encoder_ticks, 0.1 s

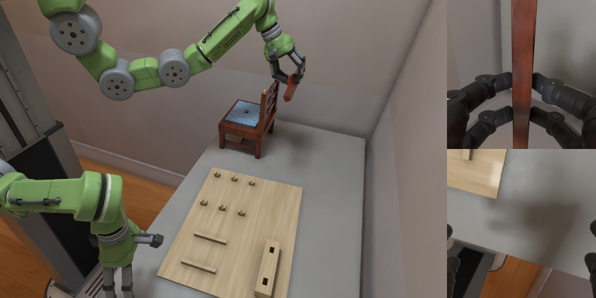R joints -7 -36 92 54 126 141 -160, 440 -150 129, 0 1 -100, 39 -92 -1, 126, tips 18 -74 147, 18 74 147, -18 74 147, -18 -74 147. L joints 36 24 61 45 57 -124 17, 619 514 337, 54 9 -84, -84 -4 -54, 11, tips 19 14 146, 18 -13 146, -18 -13 144, -18 14 144. Torso joints 726. Base. Camera 753 -339 735, -32 70 -64, 91 41 0
1968,1636,3096,2660,3484,3649,226,126,18,-74,147,18,74,147,-18,74,147,-18,-74,147,2458,2325,2740,2560,2699,640,2239,11,19,14,146,18,-13,146,-18,-13,144,-18,14,144,726,0,0,2048

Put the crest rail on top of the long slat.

1968,1636,3096,2659,3484,3649,226,126,18,-74,147,18,74,147,-18,74,147,-18,-74,147,2510,2353,2775,2498,2758,548,2243,0,18,-15,129,18,29,117,-18,22,122,-18,-21,123,726,0,0,2048
